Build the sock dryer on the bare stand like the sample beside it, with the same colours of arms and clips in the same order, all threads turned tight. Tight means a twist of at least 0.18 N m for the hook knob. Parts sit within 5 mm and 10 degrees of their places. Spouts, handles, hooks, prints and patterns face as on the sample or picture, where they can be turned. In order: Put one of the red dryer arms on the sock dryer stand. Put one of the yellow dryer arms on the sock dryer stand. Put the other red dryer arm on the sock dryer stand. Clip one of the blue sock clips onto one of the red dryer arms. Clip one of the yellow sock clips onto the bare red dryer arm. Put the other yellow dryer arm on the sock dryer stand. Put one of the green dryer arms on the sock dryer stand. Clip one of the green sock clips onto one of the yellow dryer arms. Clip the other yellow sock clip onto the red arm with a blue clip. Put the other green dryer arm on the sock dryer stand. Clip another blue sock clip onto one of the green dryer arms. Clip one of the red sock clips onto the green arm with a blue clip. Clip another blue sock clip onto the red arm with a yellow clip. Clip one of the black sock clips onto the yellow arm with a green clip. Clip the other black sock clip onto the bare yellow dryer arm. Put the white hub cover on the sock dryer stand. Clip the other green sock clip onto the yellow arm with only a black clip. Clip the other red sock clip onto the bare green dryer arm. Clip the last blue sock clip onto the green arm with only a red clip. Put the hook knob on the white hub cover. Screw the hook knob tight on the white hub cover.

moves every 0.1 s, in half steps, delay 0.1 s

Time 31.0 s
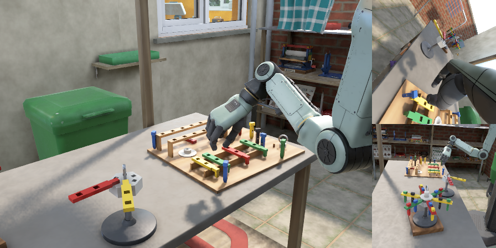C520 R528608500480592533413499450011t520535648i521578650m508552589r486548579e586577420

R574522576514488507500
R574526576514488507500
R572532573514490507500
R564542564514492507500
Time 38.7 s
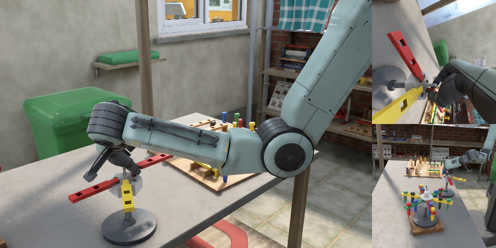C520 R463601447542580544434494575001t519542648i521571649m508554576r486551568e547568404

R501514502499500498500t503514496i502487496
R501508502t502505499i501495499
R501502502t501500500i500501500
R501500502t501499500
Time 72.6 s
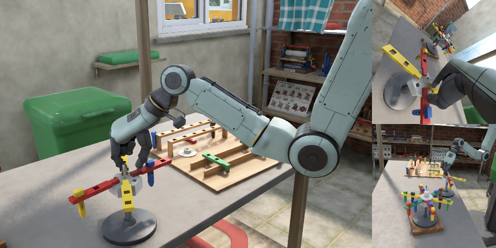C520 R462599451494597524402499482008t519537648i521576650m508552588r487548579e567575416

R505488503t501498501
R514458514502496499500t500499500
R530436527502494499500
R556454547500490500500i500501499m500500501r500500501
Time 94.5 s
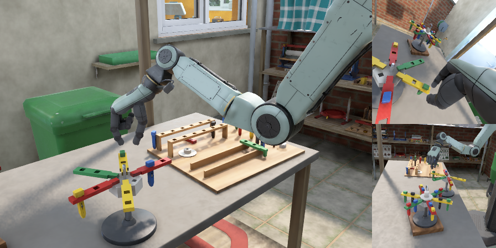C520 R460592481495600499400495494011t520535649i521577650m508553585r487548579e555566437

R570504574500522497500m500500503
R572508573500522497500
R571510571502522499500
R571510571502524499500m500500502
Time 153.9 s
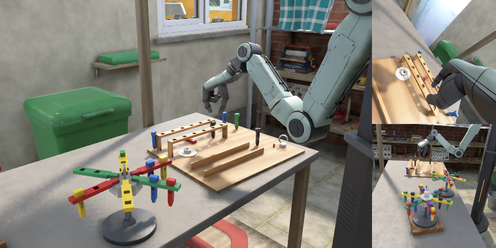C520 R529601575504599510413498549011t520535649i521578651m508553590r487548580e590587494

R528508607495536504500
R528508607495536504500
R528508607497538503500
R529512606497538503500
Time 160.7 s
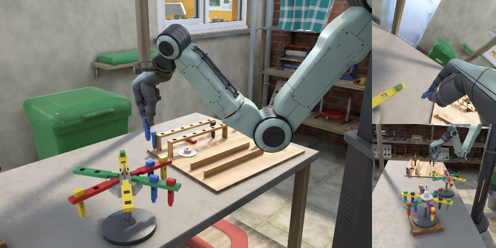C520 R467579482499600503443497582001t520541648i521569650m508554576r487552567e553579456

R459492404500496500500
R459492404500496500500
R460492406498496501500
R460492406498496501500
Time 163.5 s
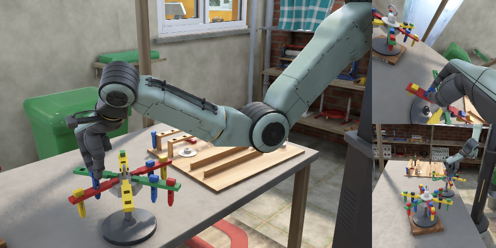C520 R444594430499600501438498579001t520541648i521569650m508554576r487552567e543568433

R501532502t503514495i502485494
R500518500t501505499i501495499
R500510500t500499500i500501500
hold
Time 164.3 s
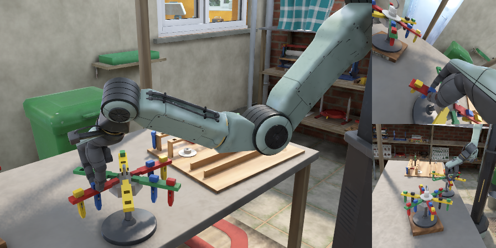C520 R444601430499600501438498579005t519538649i521572651m508554576r487552567e545570434

R501494502i499508499m500500505r500499506
R501480502t500498500i499504500m500497507r500499506
R508464509i500501500m500499508r500499507
R523448525m500500505r500499506
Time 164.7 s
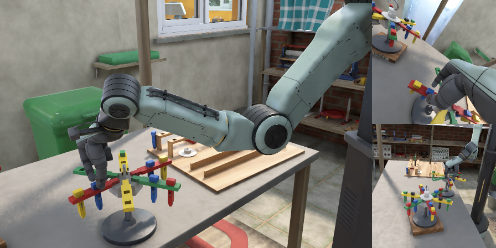C520 R445598430499600501438498579012t519534649i520579650m508552582r487551573e545570434

R541446546i500499500m500501505r500498505
R557462565i500499500m499501504
R566480575500502500500
R570492580m500500502r500500501
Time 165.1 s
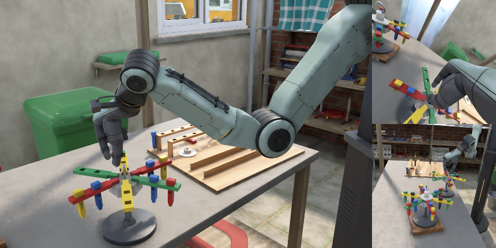C520 R455588441498600501438498579011t519535649i521578650m508552588r487548579e548574438

R570502580
R570508580500502497500m500500501
R570510580
R570512580
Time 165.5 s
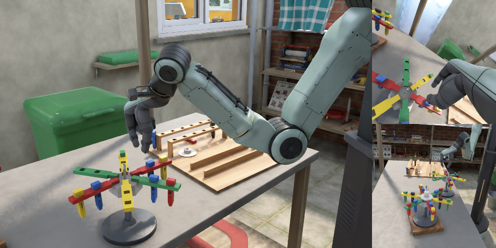C520 R470588459498600500439498579011t519535649i521578650m508552589r487549580e560583447

R570514580500502497500
R570512580500504497500
R569512578502504499500
R569512578502504499500
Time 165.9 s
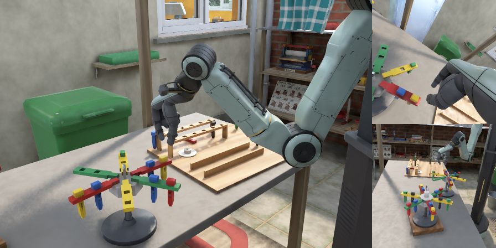C520 R486591476498600500441499580011t519535649i521578650m508552589r487549580e572589455

R570512577502506499500
R569512578502508499500
R569512578502508499500
R569510578502508499500
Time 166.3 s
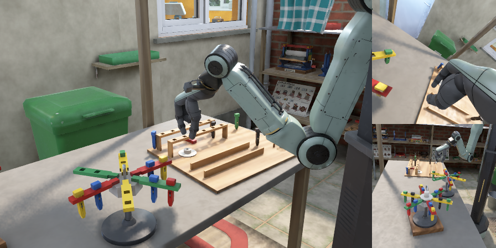C520 R504594496499600500445499583011t519535649i521578650m508552589r487549580e588594460

R569510578502508499500
R569512578502508499500
R569512578502510499500
R567512577502510499500
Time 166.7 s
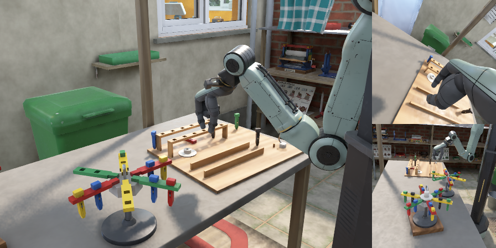C520 R518596511499600500449499586011t519535649i521578650m508552589r487549580e596595461

R567510577502510499500
R569512578502512499500
R569512578502512499500
R569512578500512500500
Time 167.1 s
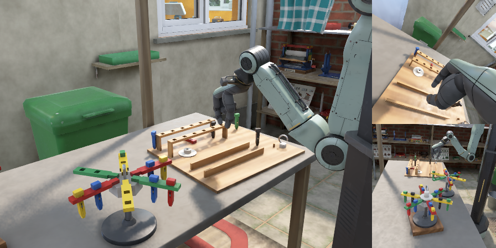C520 R533599528499600500457500590011t519535649i521578650m508552589r487549580e602596461

R567510580500514500500
R569512578502514499500
R567512577503514497500
R569512578502514499500
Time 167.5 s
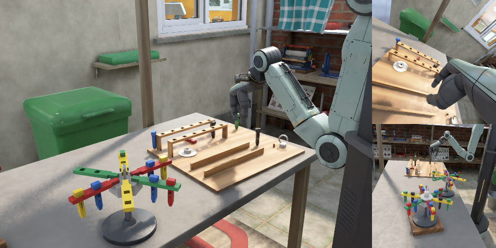C520 R551602548499600500467500594011t519535649i521578650m508552589r487549580e604596464

R567512580502514499500
R566518578502514499500
R562526573502514499500
R553538563502512499500
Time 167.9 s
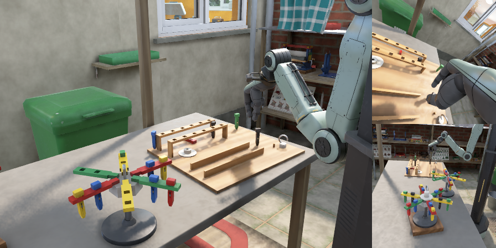C520 R565605563499600499476500597011t519535649i521578650m508552589r487549580e604596468

R539544546502508499500
R519540523502504499500
R504526507
R498512501
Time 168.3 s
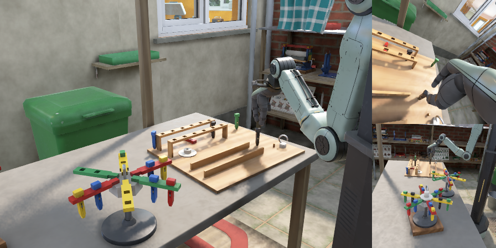C520 R572614571499600499481501598011t519535649i521578650m508552589r487549580e605595470

hold
hold
hold
hold
R499502498500504500500
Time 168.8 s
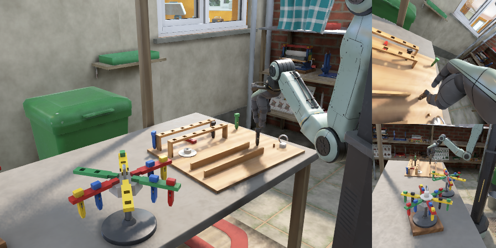C520 R572614571500600500481500598011t519535649i521578650m508552589r487549580e606595469

R499508498500508500500
R500512500500512500500
R500514500502512499500
R500518500502510499500
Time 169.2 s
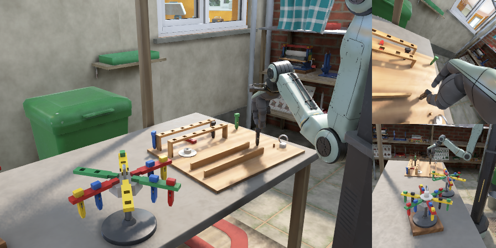C520 R572616571500600500488500599011t519535649i521578650m508552589r487549580e606596468

R500522500500508500500t500502500i500499500
R500522500t500505500i500495500
R500520500
Rt500505500i501495500
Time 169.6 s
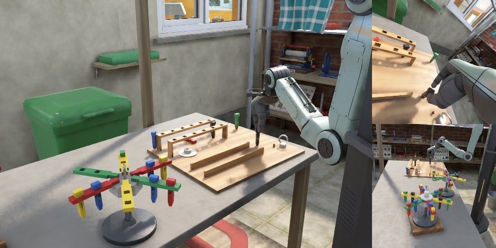C520 R572621571500600500492500600007t520537649i521575650m508552589r487549580e606596466

R500502500t500504500i501495500
Rt500504500i501495500
Rt500503499i500497499
Rt501511496i501490496m500500497r500500497
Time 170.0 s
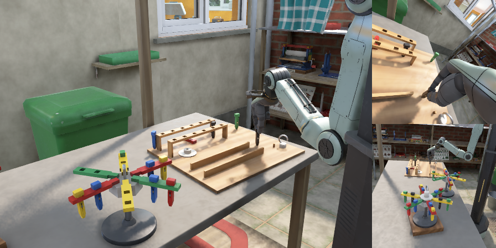C520 R572622571500600500492500600002t519540649i522571651m508552590r487549580e606596466

Rt502518493i503483493m500500496r500500496
R500498500t502520493i503481493
R499486498m500500496r500500497
R496470495500498500500m500500496r500500497
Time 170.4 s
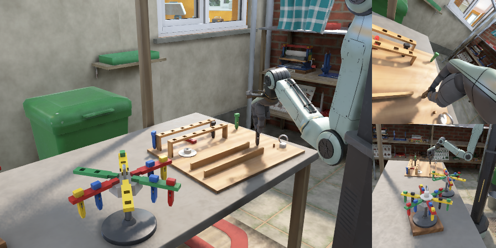C520 R572621571500600500492500600000t519542648i521570650m508552585r487549576e606596466

R480450483500492500500r500500497
R462438464500484500500m500500496r500500497
R445444447500478500500m500500496r500501497
R432454435500472500500
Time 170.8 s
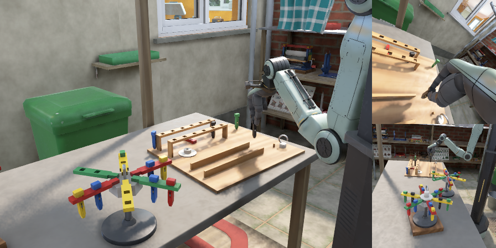C520 R564609564500600501481499598000t519542648i521570650m508553580r487549572e605596467

R427466428499470498500m500500497r500501497
R425474427497468500500m500501497r500501497
R424476428498468501500
R424476428498468501500
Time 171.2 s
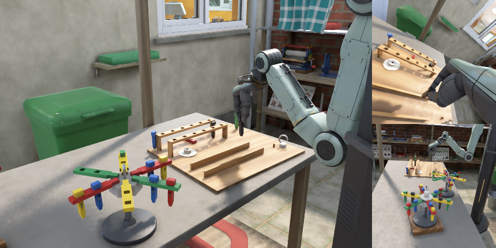C520 R547602548500600502459499591001t519542648i521570650m508554577r487550568e603596465

R423478427498468501500t503519494m500501499r500501499
R421478425498468501500
R423476427498466501500
R423478427498466501500
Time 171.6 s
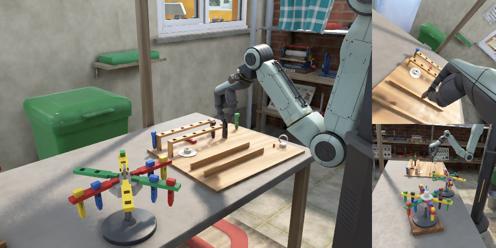C520 R530596532500600502438499578001t519542648i521570650m508555576r487551567e599595465

R423478427497468503500
R423478427498468501500
R423478427500468503500
R423478427498468501500
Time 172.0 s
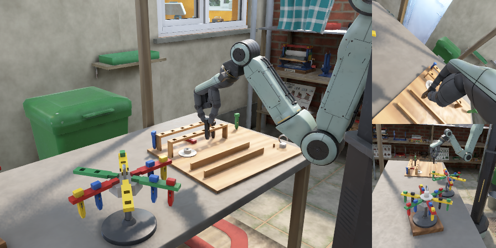C520 R514592518499600502422498563001t519542648i521570650m508555576r487551567e594595467

R423476427498468501500
R423476427498468501500
R424478425498468501500
R423478427497468503500
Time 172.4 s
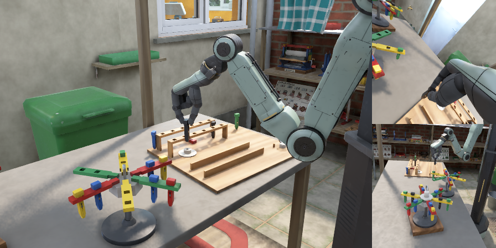C520 R495586500499600502408498540001t519542648i521570650m508555576r487551567e580591468

R424476428497468503500
R423476427500468503500
R423478427500468503500
R423478427498468501500
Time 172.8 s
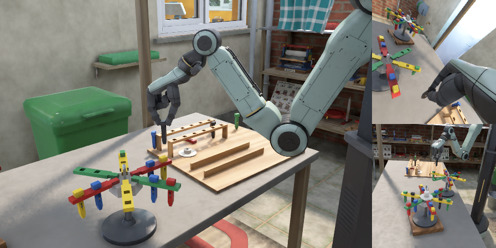C520 R480582486498600501402498519001t519542648i521570650m508555576r487551567e571588468

R423478427498468501500
R423484427500468503500
R426498431497470503500
R437512441497474503500
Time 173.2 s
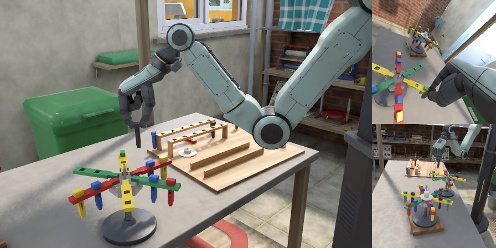C520 R463578470498600501400498495001t519542648i521570650m508555576r487551567e557581466

R461524463500484503500
R483528483500492503500
R496518495
hold
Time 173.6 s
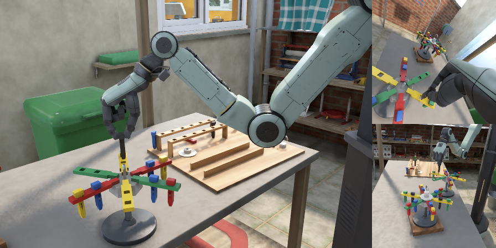C520 R455583463497600500401497484001t519542648i521570650m508555576r487551567e553579464

hold
hold
hold
R500508503498500501500
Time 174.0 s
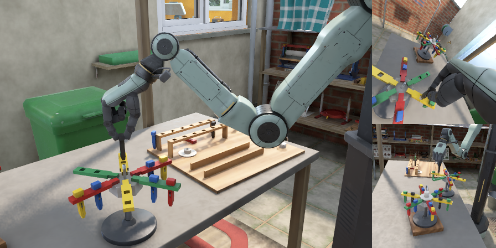C520 R455583463496600500401496484001t519542648i521570650m508555576r487551567e554579464

R498514504497502500500
R498516501
R500518500
R500526500
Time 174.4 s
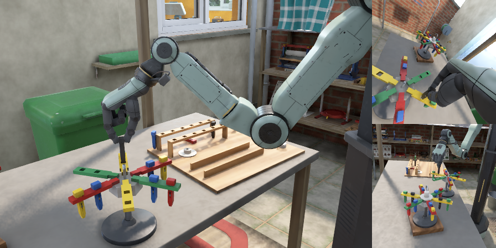C520 R455587463497600498401496485001t519542648i521570650m508555576r487551567e555580464

R500534500
R501540502
R501544502
R502540499
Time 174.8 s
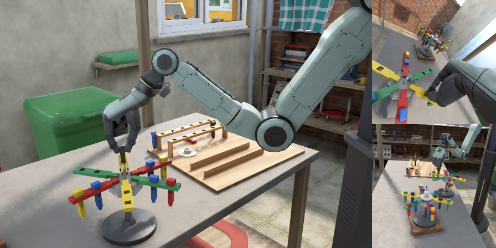C520 R455595464497600498401496485001t519542648i521570650m508555576r487551567e559583463

R502532499t503514496i502486495
R500518500t501505499i501495499
R500510500t500499500i500501500
hold
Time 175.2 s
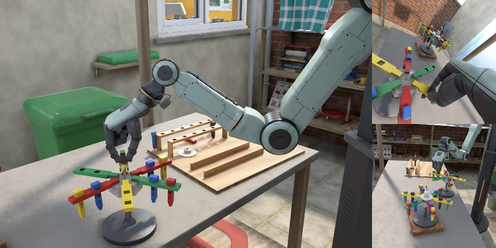C520 R455600463497600498401496485002t519541649i521571650m508555576r487551567e561584463

Rt500499500i500501500
hold
Rt500497500i499503500
Rt500495500i499505500m500498503r500499503
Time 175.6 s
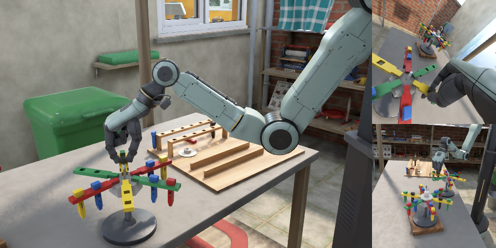C520 R455600463497600498401496485005t519540649i521573650m508555576r487551567e561584463

Rt500494500m500499504r500497507
R501496502t500497500m500499509r500498509
R501484502m500500506r500498508
R506470510501498502500t500499500i500501500m500500503r500500505
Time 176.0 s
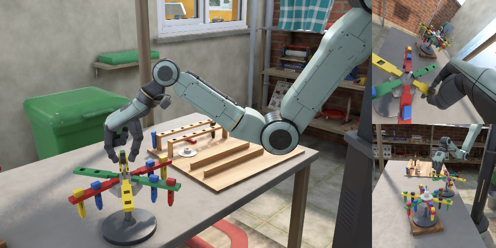C520 R455600463497600498401496485011t519535649i520578650m508553582r487549575e561584463

R520462536506494500500t500497500i499503500m500500503r500500503
R535464560508490501500
R546478579510486502500i500502500r500500501
R552496590511484501500m500500503
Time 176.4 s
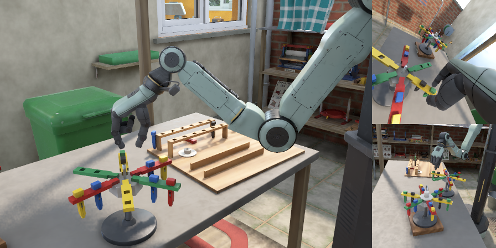C520 R462592476494600504403495478015t519532649i520581650m508553586r487549579e562584468

R553506591511484501500
R550510591511486501500
R550512591513486502500m500500502
R552510590513484502500
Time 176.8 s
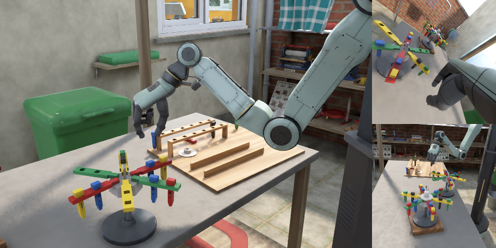C520 R472593494492599511406496467015t519532649i521581650m508553589r487549579e568586473

R553510591513484502500
R553512591513486502500
R552512592513486502500
R552510592511486504500
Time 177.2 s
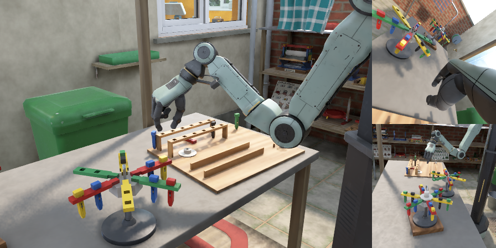C520 R486596517487597520411497454015t519532649i521581650m508553590r487549579e576587481

R552510590511486504500
R553512591512486505500
R552512592512486505500
R552510592511484504500
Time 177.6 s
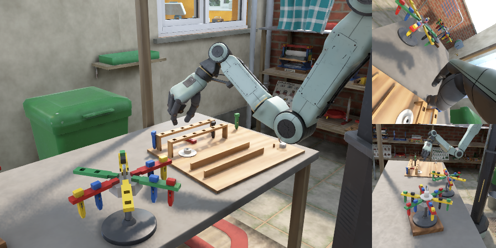C520 R496598535480595526416498446015t519532649i521581650m508553590r487549579e580587486

R553510591511484504500
R553512591511486507500
R553512591511486507500
R553512591511486507500
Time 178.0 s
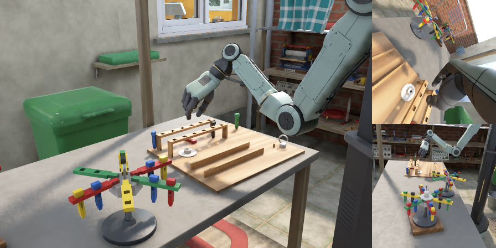C520 R508601556472591530423498436015t519532649i521581650m508553590r487549579e584585495

R553510594511486507500
R552512592509486508500
R552516590509486508500
R552524587509486508500
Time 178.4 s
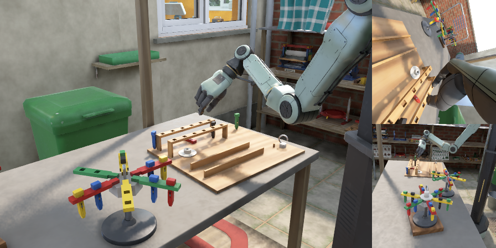C520 R519603577463587533432499427015t519532649i521581650m508553590r487549579e588580506

R544536578508488506500
R535544560507492505500
R519540531
R506530510503500500500
